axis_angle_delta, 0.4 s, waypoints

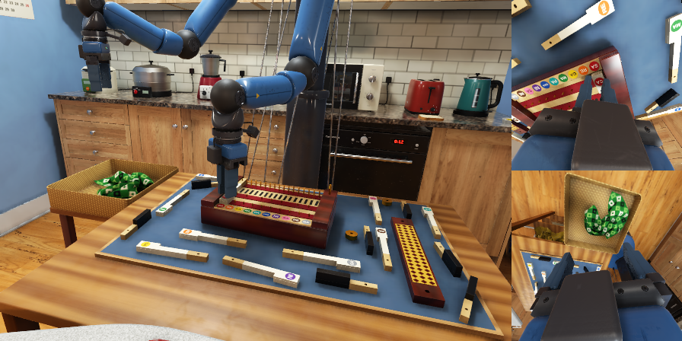R 622 -160 305, 0 0 -100, -50 -87 0, 94. L 485 318 95, 0 -1 -100, -1 -100 1, 21. Base. Camera 886 913 401, -60 -73 -33, -78 63 3

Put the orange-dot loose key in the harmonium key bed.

right position: 0.0 0.0 0.0
left position: 5.6 5.1 -0.4; rotation: 0.00 -0.01 -1.00 41.9
base: 0.0 0.0 0.0
